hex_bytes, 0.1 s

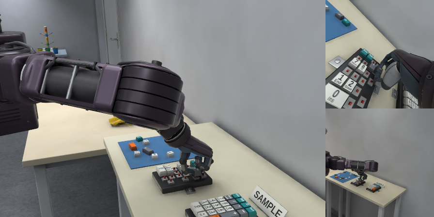R 70 402 758, 0 100 0, 96 0 30, 7, tips 15 26 90, 15 51 92, 5 38 52, -9 36 47, -18 35 43. Base. Camera 428, -1 29 96, 100 4 0

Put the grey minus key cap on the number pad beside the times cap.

80180480A800800800FFF800800800800800800800800800800800800800800800800800800
